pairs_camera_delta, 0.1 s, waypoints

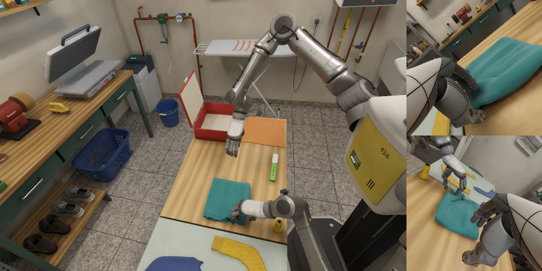R 162 68 1061, 4 81 58, -43 54 -72, 59, tips 12 13 134, 25 88 135, 7 88 135, -11 89 132. L 177 343 931, -11 68 72, 94 31 -15, 40, tips 14 -23 134, 25 -79 135, 6 -79 135, -11 -79 131. Base. Camera 934, -10 -73 -67

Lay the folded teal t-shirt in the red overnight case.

R: position x=+0 y=+0 z=+1 grip=+1 thumb thumb_x=+0 thumb_y=+0 thumb_z=+0 index index_x=+0 index_y=+1 index_z=+0 middle middle_x=+0 middle_y=+0 middle_z=+0 ring ring_x=+0 ring_y=+0 ring_z=+0 | L: position x=+0 y=+0 z=+0 rotation rx=-0.2 ry=+0.2 rz=-0.2 grip=-1 thumb thumb_x=+0 thumb_y=+0 thumb_z=+0 index index_x=+0 index_y=+0 index_z=+1 middle middle_x=+0 middle_y=+0 middle_z=+0 ring ring_x=+0 ring_y=+0 ring_z=+0 | base forward=+0 left=+0 turn_left=+0.0
